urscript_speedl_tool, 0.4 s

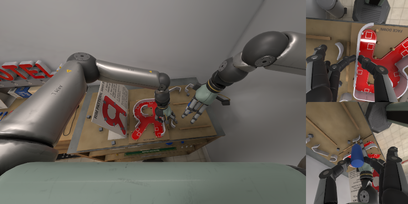R 191 433 281, -23 97 8, -40 -2 -92, 28, tips 0 -23 144, 23 84 143, 0 23 146, -23 77 145. L 66 620 283, 10 99 -14, -99 8 -12, 0, tips 0 10 145, 23 -80 145, 0 -8 146, -23 -79 145. Base. Head 0 55. Camera 727, 0 82 57, 100 0 0

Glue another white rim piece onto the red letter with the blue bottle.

speedl(in_tool([0.000, 0.000, 0.000, 0.00, 0.00, 0.00]), a=5) # right
rq_move(228) # right
set_thumb([0.000, 0.000, 0.000]) # right
set_index([0.000, 0.000, 0.000]) # right
set_middle([0.000, 0.000, 0.000]) # right
set_ring([0.000, 0.000, 0.000]) # right
speedl(in_tool([-0.010, 0.014, 0.046, 0.02, -0.03, 0.05]), a=5) # left
rq_move(255) # left
set_thumb([0.000, 0.000, 0.000]) # left
set_index([0.000, 0.000, 0.000]) # left
set_middle([0.000, 0.000, 0.000]) # left
set_ring([0.000, 0.000, 0.000]) # left
set_base([0.000, 0.000, 0.000])
set_head([0.00, 0.00])
